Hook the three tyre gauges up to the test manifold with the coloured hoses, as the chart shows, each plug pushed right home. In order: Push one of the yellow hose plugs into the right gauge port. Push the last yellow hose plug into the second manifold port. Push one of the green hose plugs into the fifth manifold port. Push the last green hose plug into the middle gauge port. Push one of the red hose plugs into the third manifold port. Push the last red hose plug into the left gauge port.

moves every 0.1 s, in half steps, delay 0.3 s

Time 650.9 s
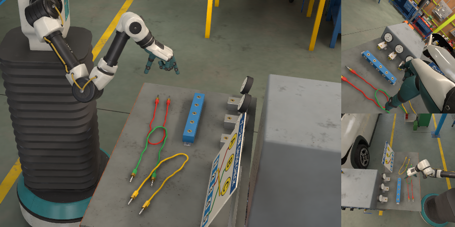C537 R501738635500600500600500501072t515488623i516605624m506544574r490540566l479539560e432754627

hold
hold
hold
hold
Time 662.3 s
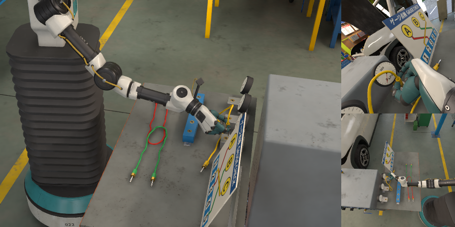C537 R565780605590542506507500400003t518534606i519558607m506545562r490543556l478542551e445757652

hold
hold
hold
hold
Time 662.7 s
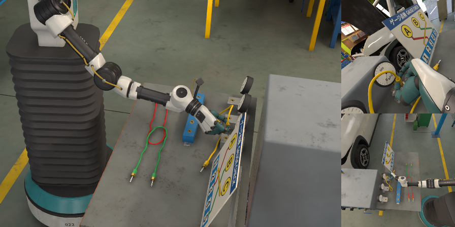C537 R565780605590542506507500400003t518534606i519558607m506545562r490543556l478542551e444757652

R497494503
hold
hold
R497498501497500512500
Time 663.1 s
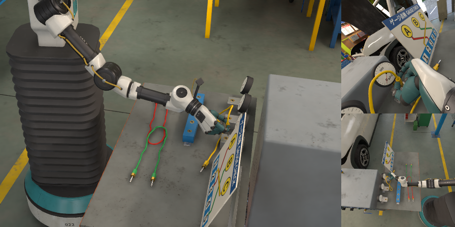C537 R565780605590542506507500400003t518534606i519558607m506545562r490543556l478542551e444757652

R497502501497500525500
R497506503497500525500t500508496i502492496
R497514503498500516500t500510495i502490495
R497514503499500508500t500509495
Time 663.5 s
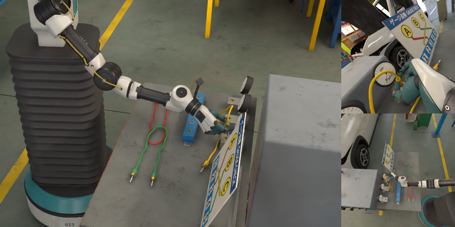C537 R565781605588546506507499400003t518534606i519558607m506545562r490543556l478542551e446756653

R499512502t500507497i500492496
R497508503500500504500
R497508503t501509496i501491495
R497508503500500506500t501511495i502489494
